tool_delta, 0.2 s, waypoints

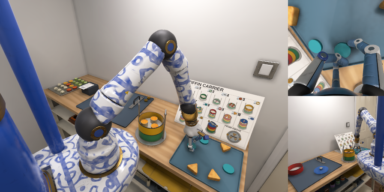R 280 616 559, 29 96 -1, -95 29 7, 54, tips 0 23 113, 35 21 146, -36 20 147. Base. Camera 648, 0 50 87, 100 0 0

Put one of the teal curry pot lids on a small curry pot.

R500500500500500500491t500500499i494496500m507497500 B500500500
